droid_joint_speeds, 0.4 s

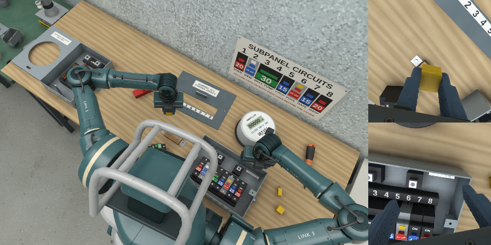R joints 112 46 -115 122 -82 75 49, 376 -169 960, 0 0 -100, 38 -93 0, 87. L joints 88 58 -88 121 90 -92 97, 382 225 960, -1 2 -100, 56 -83 -2, 24. Torso joints 391. Base. Camera -25 -105 1977, 36 22 -91, 55 -83 1

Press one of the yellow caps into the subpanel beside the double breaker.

[0.01, 0.00, 0.00, 0.00, 0.01, 0.01, 0.00, 0.21, 0.01, -0.83, -0.01, -0.36, 0.00, -0.02, -0.16, 1.00, -0.002, 0.000, 0.000, 0.000]
